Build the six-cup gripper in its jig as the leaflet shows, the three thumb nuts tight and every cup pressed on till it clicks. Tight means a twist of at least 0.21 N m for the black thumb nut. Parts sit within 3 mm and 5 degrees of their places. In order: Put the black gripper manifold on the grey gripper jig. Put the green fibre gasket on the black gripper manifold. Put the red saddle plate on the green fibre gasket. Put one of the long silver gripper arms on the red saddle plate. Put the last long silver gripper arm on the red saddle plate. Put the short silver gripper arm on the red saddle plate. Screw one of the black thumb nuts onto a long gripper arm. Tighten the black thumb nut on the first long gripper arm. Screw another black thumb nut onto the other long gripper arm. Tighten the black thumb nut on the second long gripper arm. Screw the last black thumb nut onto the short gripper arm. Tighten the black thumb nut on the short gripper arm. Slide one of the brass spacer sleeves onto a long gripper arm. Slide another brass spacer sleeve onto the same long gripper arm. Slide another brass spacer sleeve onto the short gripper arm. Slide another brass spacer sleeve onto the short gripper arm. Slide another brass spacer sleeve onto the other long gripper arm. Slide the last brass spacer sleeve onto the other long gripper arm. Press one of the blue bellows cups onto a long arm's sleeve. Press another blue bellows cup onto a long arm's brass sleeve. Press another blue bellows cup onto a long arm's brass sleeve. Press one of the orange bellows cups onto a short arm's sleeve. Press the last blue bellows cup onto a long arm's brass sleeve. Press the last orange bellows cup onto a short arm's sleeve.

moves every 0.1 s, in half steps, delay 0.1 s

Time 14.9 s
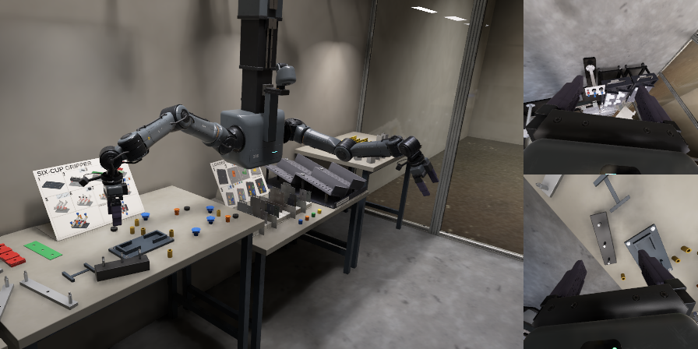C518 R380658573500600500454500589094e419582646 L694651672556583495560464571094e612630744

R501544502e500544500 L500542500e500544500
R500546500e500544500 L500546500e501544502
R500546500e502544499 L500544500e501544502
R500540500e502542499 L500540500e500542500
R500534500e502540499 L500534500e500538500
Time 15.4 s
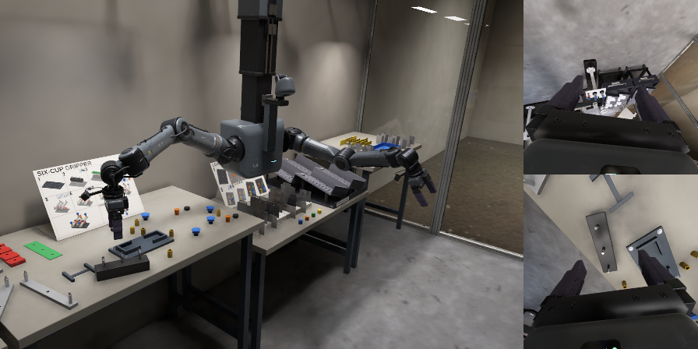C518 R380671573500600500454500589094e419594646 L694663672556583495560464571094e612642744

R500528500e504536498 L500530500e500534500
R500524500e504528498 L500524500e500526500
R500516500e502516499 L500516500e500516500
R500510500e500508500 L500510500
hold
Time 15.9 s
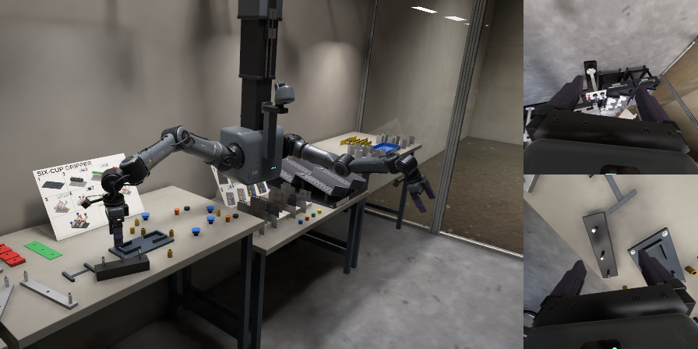C518 R380676573500600500454500589094e419600646 L694668672556583495560464571094e612647744

hold
hold
R500504500 L500504500
R500514500e502514499 L500514500e500514500
R500528500e502530499 L500528500e500528500
R501538502e502538499 L500536500e500536500
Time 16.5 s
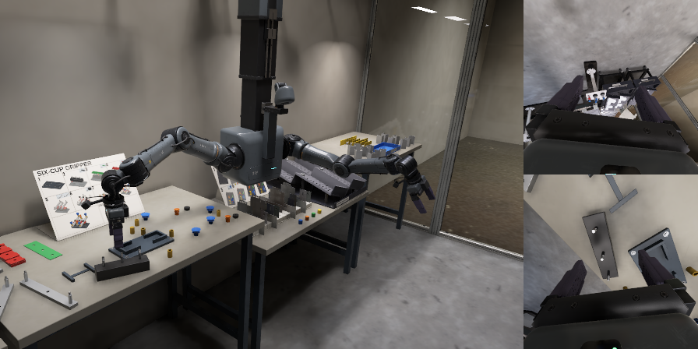C518 R380677573500600500454500589094e419602646 L694670672556583495560464571094e612649744

R500532500e502532499 L500532500e500532500
R500518500e502518499 L500520500
hold
hold
R500502500
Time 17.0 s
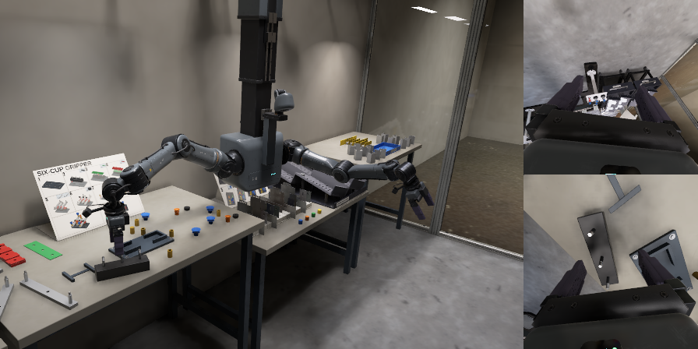C518 R380684573500600500454500589094e419608646 L694676672556583495560464571094e612656744

L500502500
R500502500500500500482
R508496494500498500500
R519490484500496500500
R524494481501496502500
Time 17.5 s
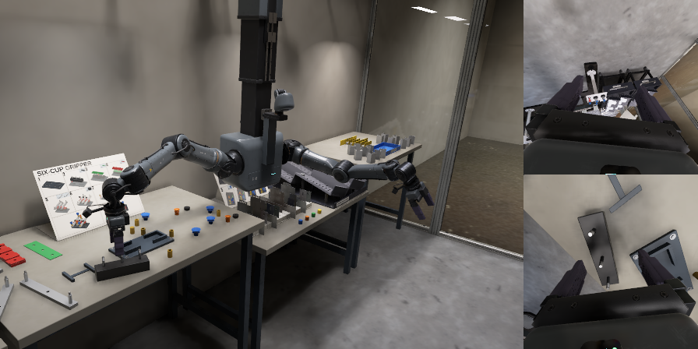C518 R381684573500600500453500588094e420608646 L694676672556583495560464571094e612655744

R520508486
R512510492500498500500
R504506498
hold
hold
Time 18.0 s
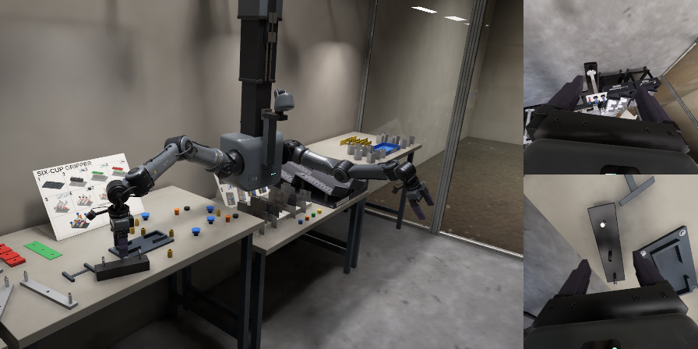C518 R385684570499600500451500587076e423609644 L694676672556583495560464571094e612655744

R502514499
R504532498499500498500
R502546499
R500554500
R500552500
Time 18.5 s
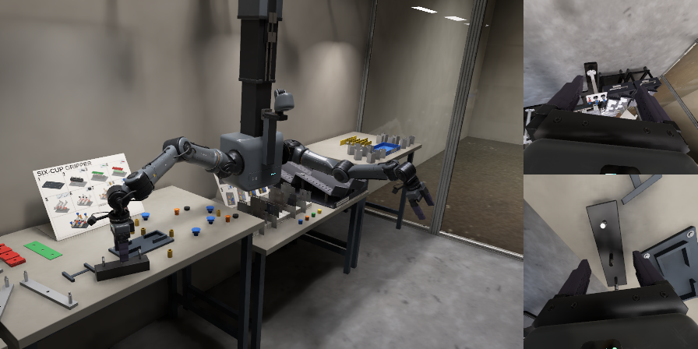C518 R385692569500600500451500587076e420613643 L694676672556583495560464571094e612655744

R500546500
R500532500
R500520500
hold
hold
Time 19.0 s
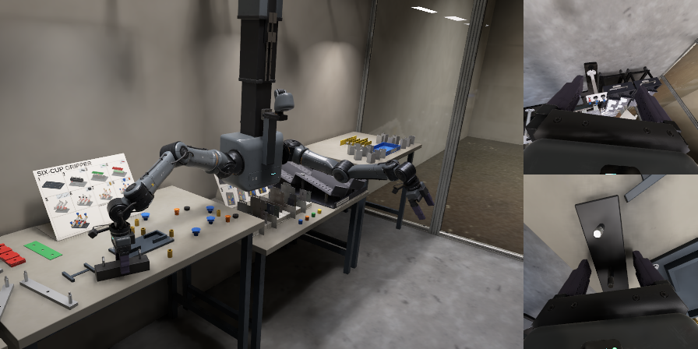C518 R386701569500600500451500587076e418616643 L694676672556583495560464571094e612655744

R500500500
hold
R500500500500500500460
R500500500500500500460
R500500500500500500460
hold
R500500500500500500460
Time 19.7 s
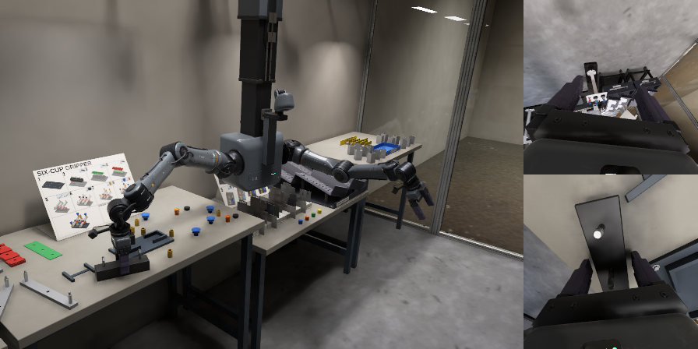C518 R386701569500600500451500587063e418616643 L694676672556583495560464571094e612655744

R500500500500500500460
R500500500500500500490
R500500500500500500490
R500500500500500500490
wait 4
R501472515500496500500
R499444534500490500500
R495442554500486500500
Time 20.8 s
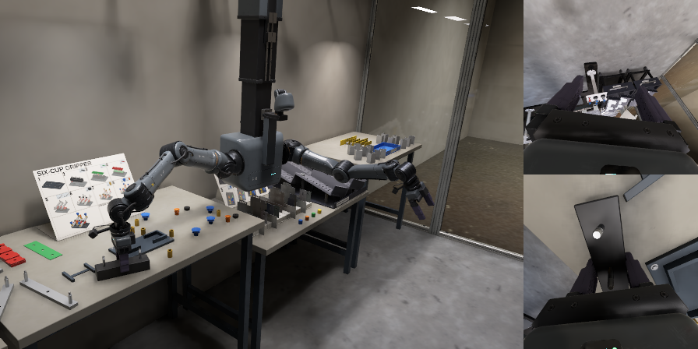C518 R386700571500600500450500587050e418614644 L695676672556583495560464571094e612656744

R492454573500482500500
R493468589500478500500e461430584
R491478598500474500500e464436589
R494484604500474500500e469444591
R495484601500474500500e479450589
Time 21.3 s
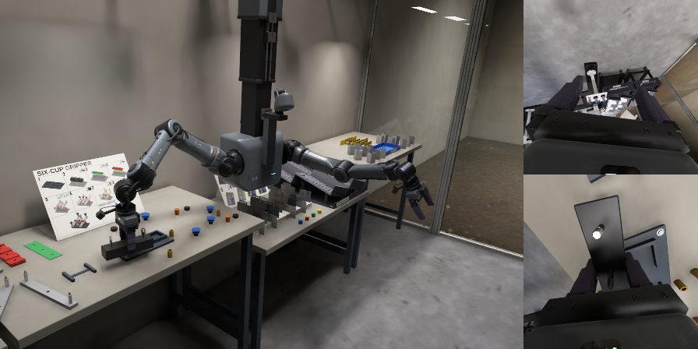C518 R384691592500600500434500575050e408596664 L694676672556583495560464571094e612655744

R494492586500478500500e486464572
R495504565500484500500e490478552
R495506540502490499500e494490528
R498498514e498496510
Re503498501
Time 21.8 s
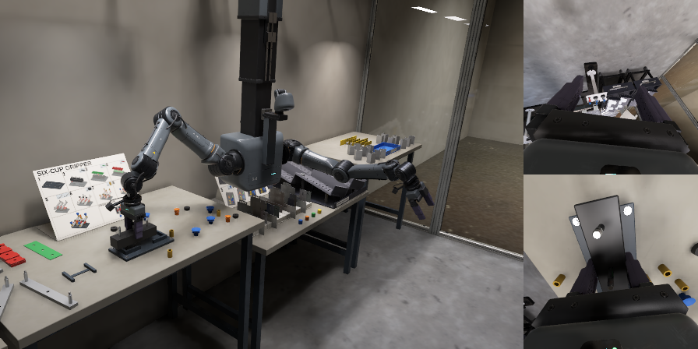C518 R383692614500600500422500562050e403588682 L694676672556583495560464571094e612655744

hold
hold
hold
hold
R496492497
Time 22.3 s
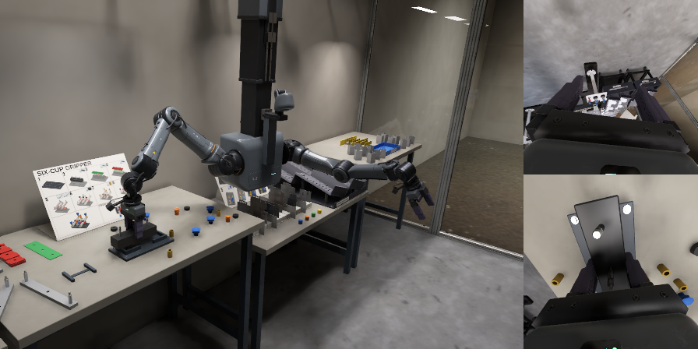C518 R383692614500600501421500562050e404588682 L694676672556583495560464571094e612655744

hold
hold
R502494499
R514494511501500506500
R526494521504500512500
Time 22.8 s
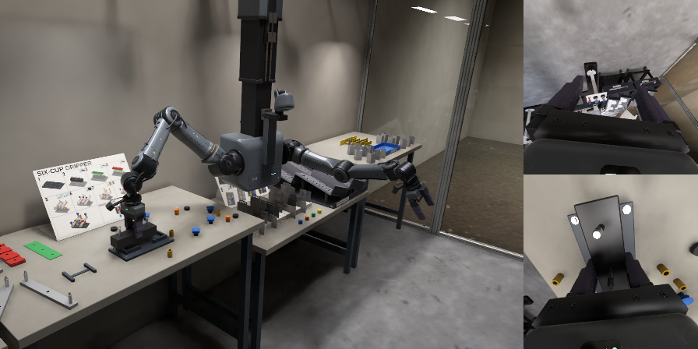C518 R384691615498600501422498562050e404587683 L694676672556583495560464571094e612655744

R526496521504500513500
R519496515504500513500e507492501
R508500507e495504498
R503506501e487512497
R501504502e491508500
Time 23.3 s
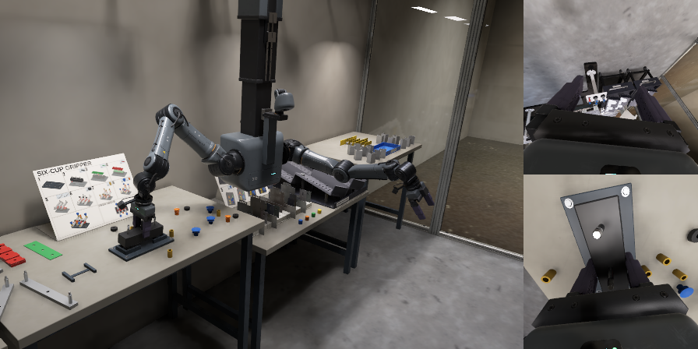C518 R389692618490599504422490562050e405586683 L695676672556583495560464571094e612655744

R504498503500500500500e498502501
R504498503504500498500e502502495
R499500498504500496500e503504487
R500498496504500496500
R502496495501500497500
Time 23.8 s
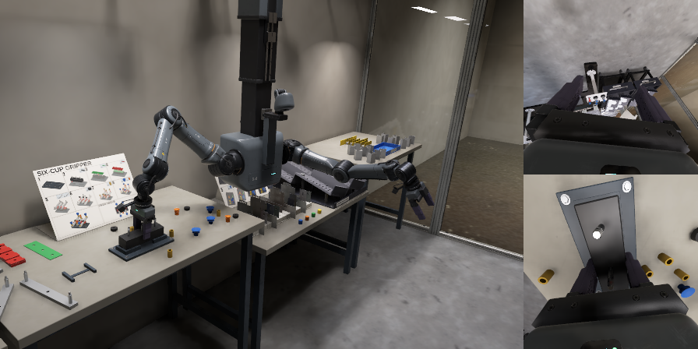C518 R389694619492599506422490562050e404587682 L694676672556583495560464571094e612655744

R501498497493500490500
R496502500486500485500
R496504500490500489500
R498508501
R497510499500498500500
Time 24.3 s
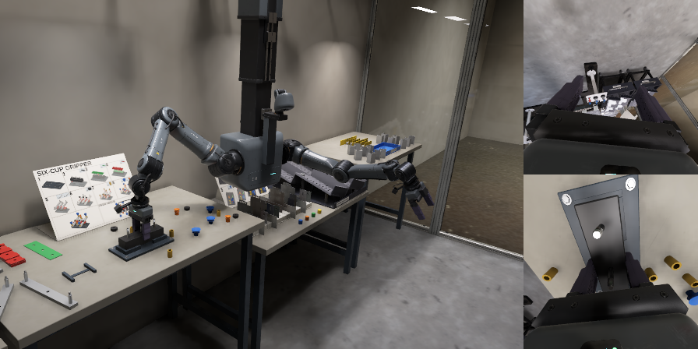C518 R389696619500600500422500562050e400590687 L694676672556583495560464571094e612655744

R497510499
hold
hold
hold
R498502501500500500518
hold
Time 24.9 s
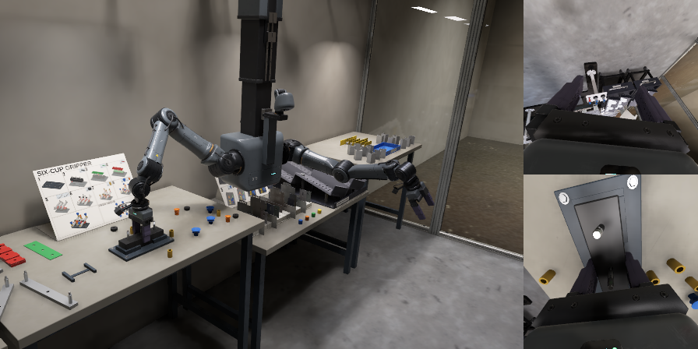C518 R389698619500600500422500562050e399591686 L695676672556583495560464571094e612655744

hold
R500502500
hold
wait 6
R501502502
hold
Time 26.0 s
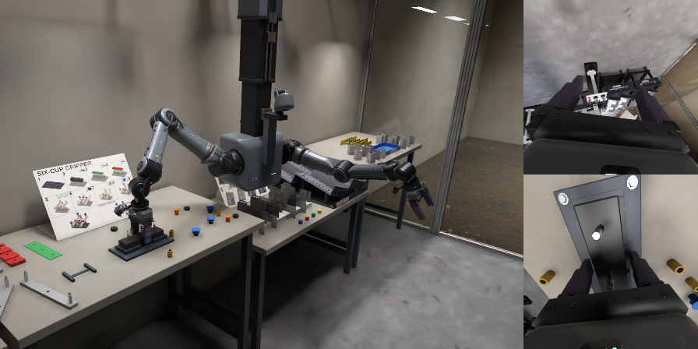C518 R389698619501600500422500562068e399591686 L694676672556583495560464571094e612655744

hold
hold
R499464498
R494426496498500501500e512478523
R473410491497502504500e501488529
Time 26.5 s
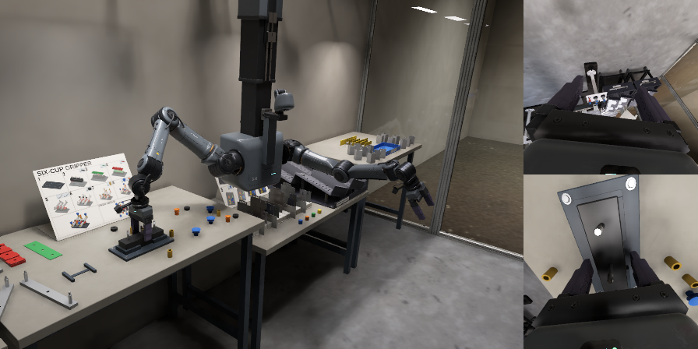C518 R389691619500600499422501562068e400588689 L694676672556583495560464571094e612655744

R453414486495504507500e489504519
R428434478492506511500e479520506
R409460469491508513500e479526490
R399486468489510514500
R394502466487510515500
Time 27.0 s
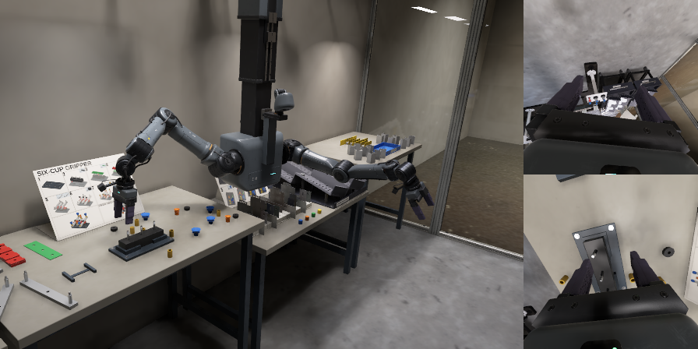C518 R371676613491599493425499566068e397591691 L694676672556583495560464571094e612655744

R392514467487510515500
R394522466487510515500
R394528466487510515500
R395530465486508516500
R395530465486508516500
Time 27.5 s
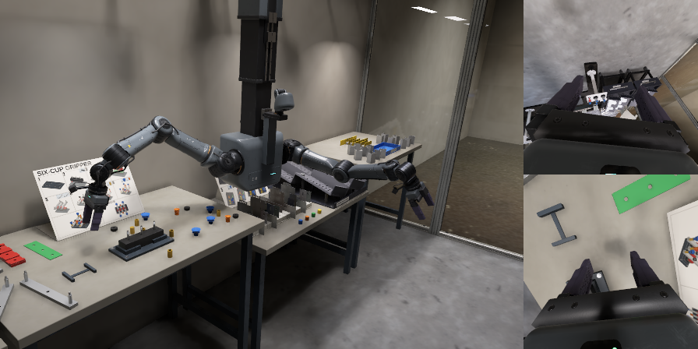C518 R342680603478596483432497573068e394599682 L694676672556583495560464571094e612655744

R396528467485510514500
R398528466485508514500
R403530468487508513500
R422534474488506513500
R445534480491504509500
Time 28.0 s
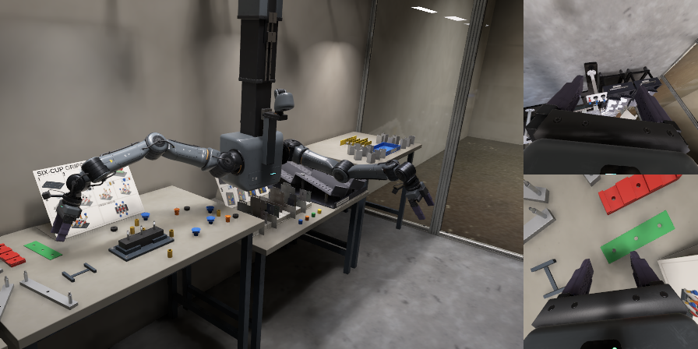C518 R315688595465590473438499579068e391615671 L694676672556583495560464571094e612655744

R470522490
hold
R499502498499500503500
hold
R500500500
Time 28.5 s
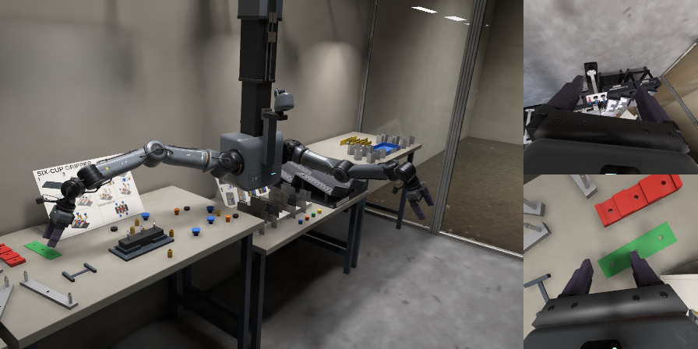C518 R309692593462588471439500579068e390622667 L694676672556583495560464571094e612655744

R500500500500500500460
R500500500500500500460
R500500500500500500460
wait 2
R500500500500500500470
hold
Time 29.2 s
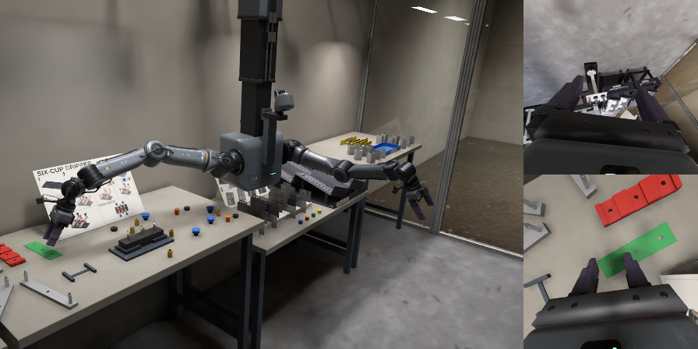C518 R309692593462588471439500579039e390622668 L694676672556583495560464571094e612655744

hold
hold
hold
hold
hold
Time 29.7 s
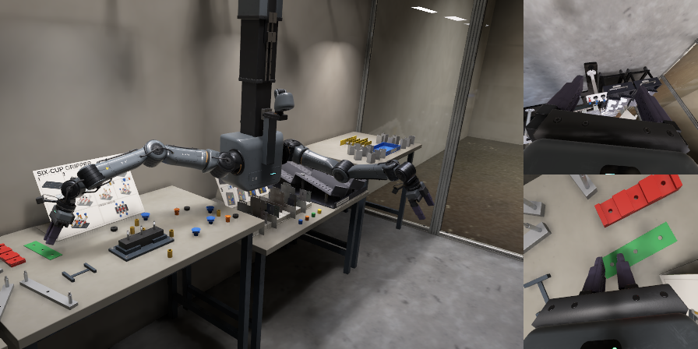C518 R309692593462588471439500579024e390622668 L694676672556583495560464571094e612655744

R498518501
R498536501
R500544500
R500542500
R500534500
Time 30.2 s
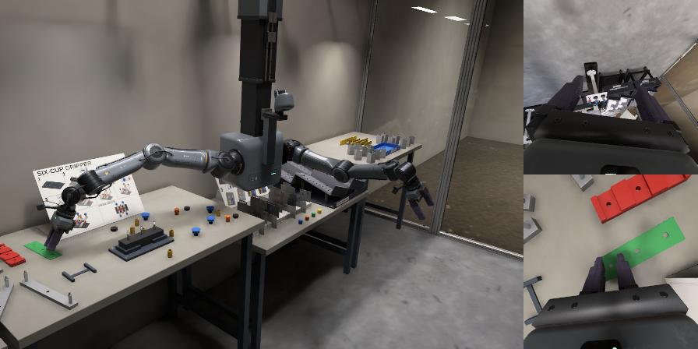C518 R309700593462588471439500579024e389625668 L694676672556583495560464571094e612655744

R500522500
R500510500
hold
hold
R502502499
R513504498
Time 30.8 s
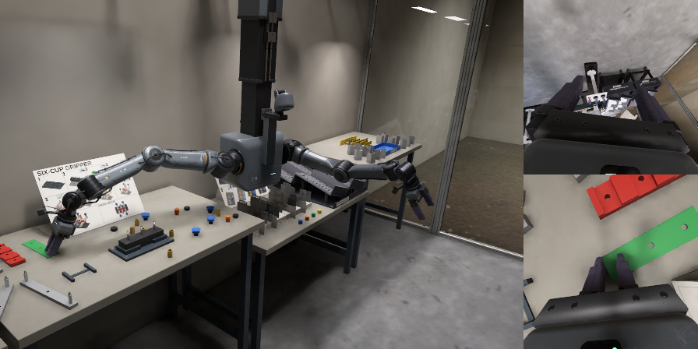C518 R309704593462588471439500579024e389628667 L694676672556583495560464571094e612655744

R528506497
R540508496
R548508494
R555508495
R560508495
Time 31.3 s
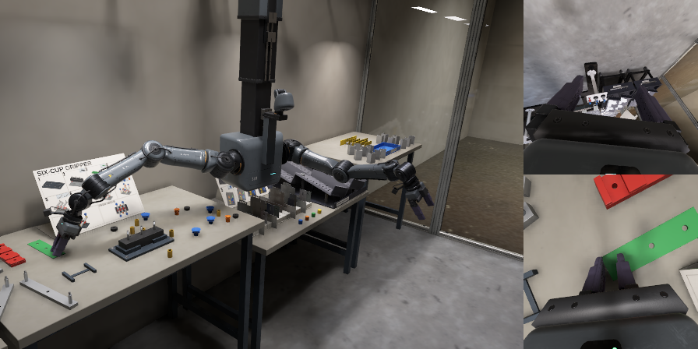C518 R316704592461587471439499580024e388623671 L694676672556583495560464571094e612655744

R560508495
R560508495
R559508493
R560508495
R560508495
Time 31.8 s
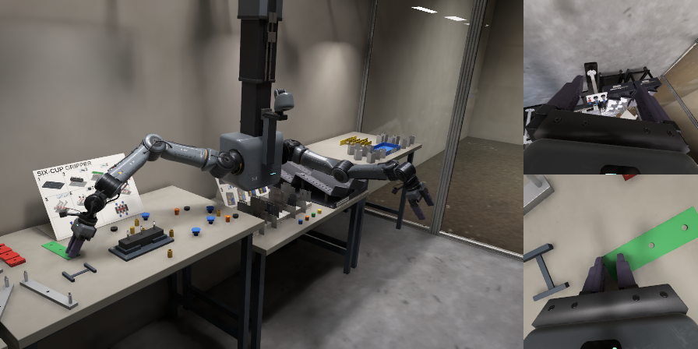C518 R331704591461587471439499579024e388617675 L694676672556583495560464571094e612655744

R560508495
R560508495
R557508494
R551508495
R543508496
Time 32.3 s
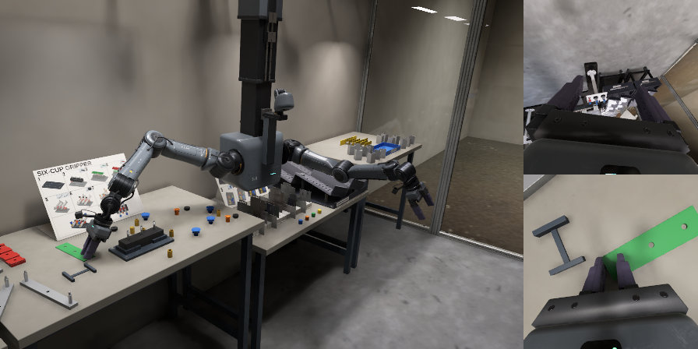C518 R347704589461587471439499579024e388614677 L694676671556583495560464571094e612655744

R535508498
R530508498
R520508499
hold
R507508501
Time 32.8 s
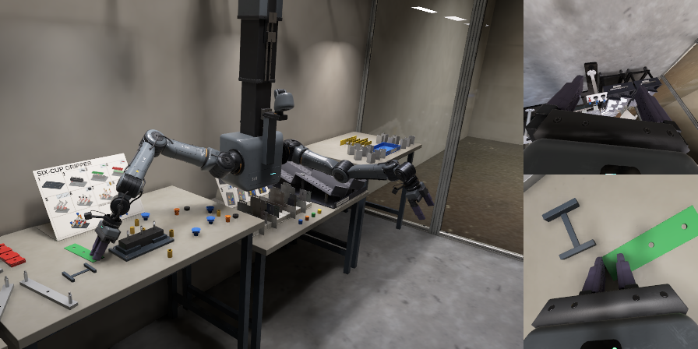C518 R353704588461587471439499579024e388613677 L694676671556583495560464571094e612655744

hold
R503500501500500500500
R503486501499500498500
R504472500
R502476499
hold
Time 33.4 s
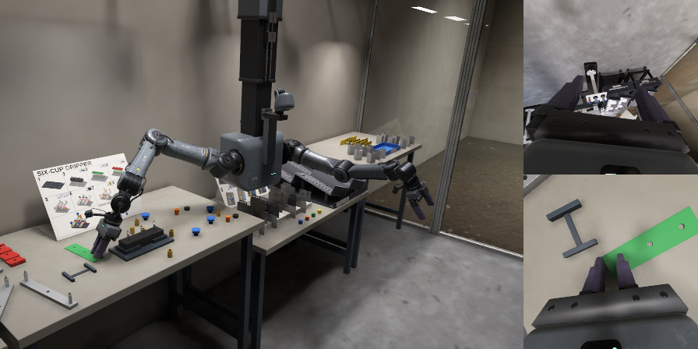C518 R354701589462588471439500579024e389612677 L695676672556583495560464571094e613655744

hold
hold
R496500502507490501540
R491498504514480502540
R489496505516474501540
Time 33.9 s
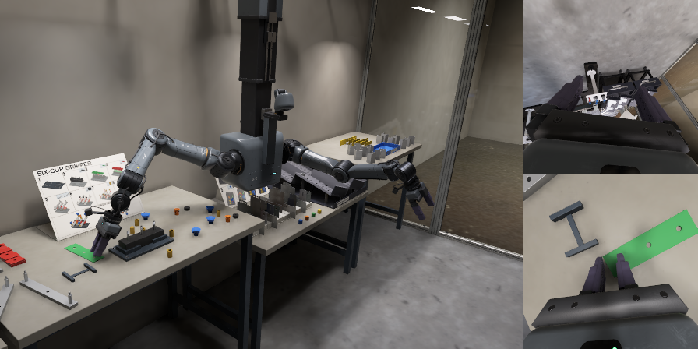C518 R354700589462588472437498577024e389611677 L694676672556583495560464571094e612655744

R490496507516470501540
R491496509517468503540
R491496509517468503527
R490496507516468501500
R490496507516468501500
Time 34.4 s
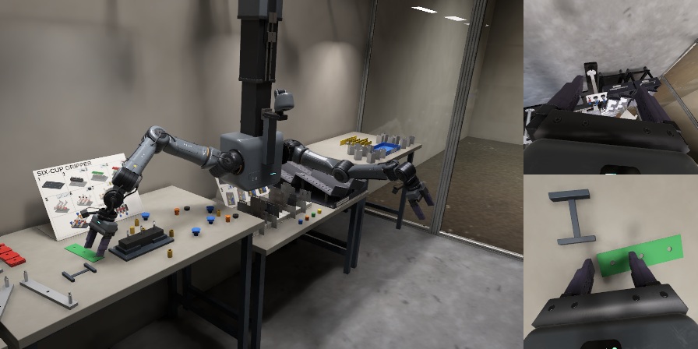C518 R351699591469592477416485552068e392608675 L694676672556583495560464571094e612655744

R490496507515468499500
R490496507515468499500
R490496507513468500500
R490496507513468500500
R488496508513468500500
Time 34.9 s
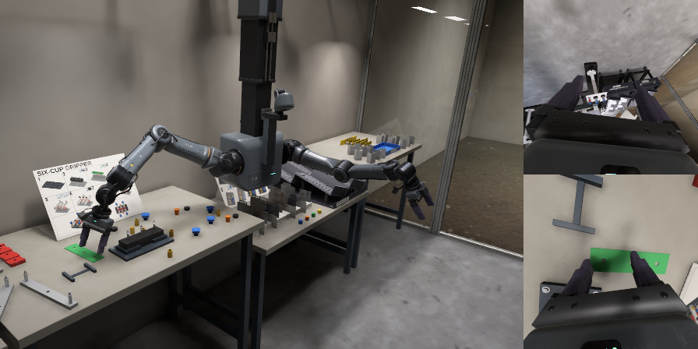C518 R349698593475595481405480525068e394607672 L694676672556583495560464571094e612655744

R490498507513466498500
R490496507513466498500
R491496509513468498500
R490496507513468498500
R490496507512466496500
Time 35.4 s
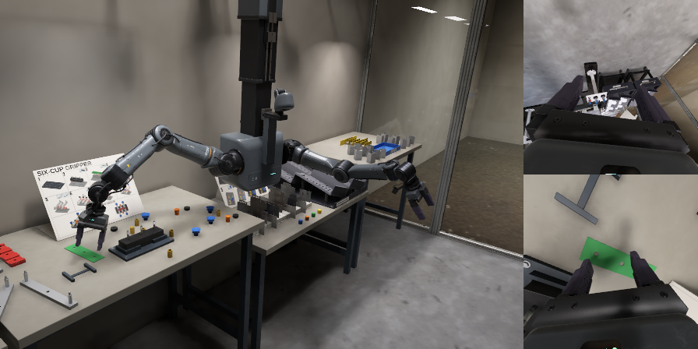C518 R345696595482597487403481487068e398606668 L694676672556583495560464571094e612655744

R490498507512466496500
R490498507510466497500
R490496507509466496500
R491496509509466496500
R491498509509466496500
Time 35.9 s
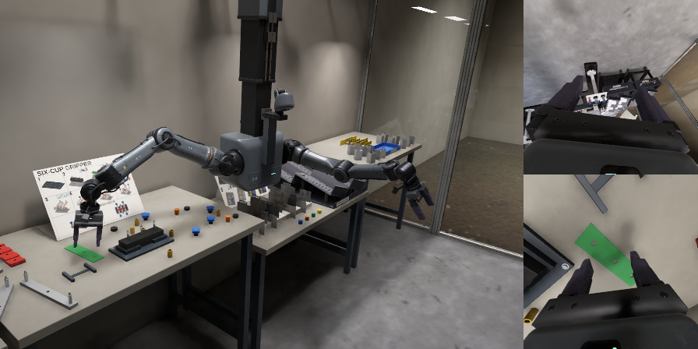C518 R343695597489599491411486458068e400607664 L694676672556583495560464571094e612655744

R490498507509466496500
R490498507508466494500
R490498507508466494500
R490500507506466495500
R490502507506468495500
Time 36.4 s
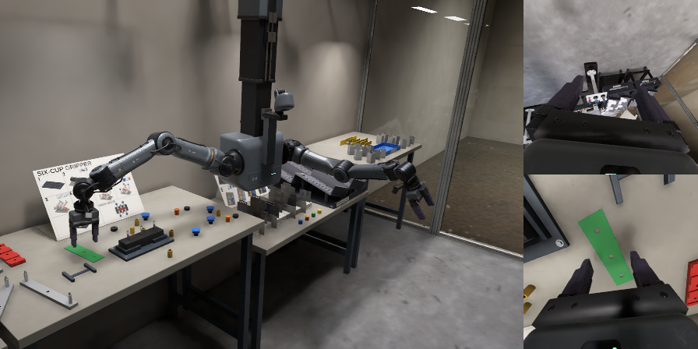C518 R340695599496600497429495430068e401610660 L694676672556583495560464571094e612655744

R492506506504474496500
R494510505503480496500
R497506504501488497500
hold
hold
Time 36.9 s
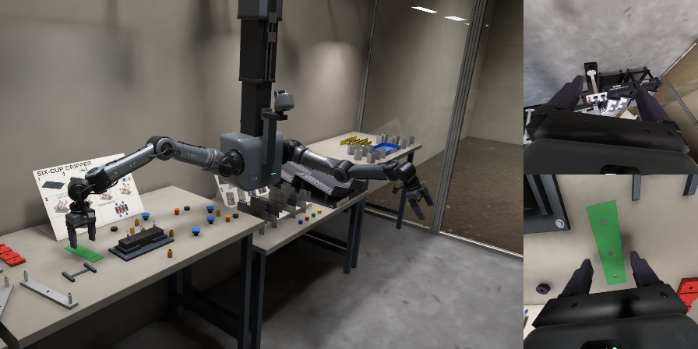C518 R338696601500600500447500415068e401613659 L694676672556583495560464571094e612655744

hold
R501516497
R501530497
R500540500
R500538500
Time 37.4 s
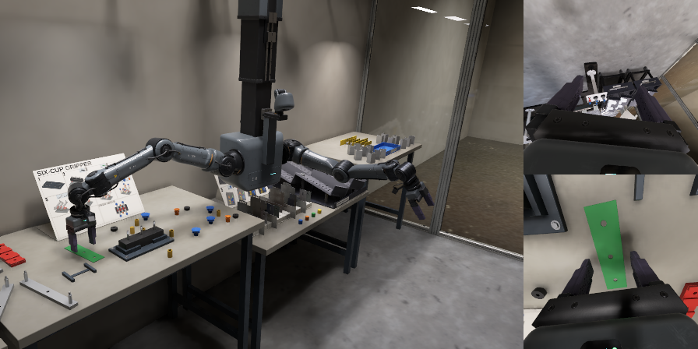C518 R338701600500600500447500415068e400615658 L694676672556583495560464571094e612655744

R500528500
R500514500
R500508500
R500508500
hold
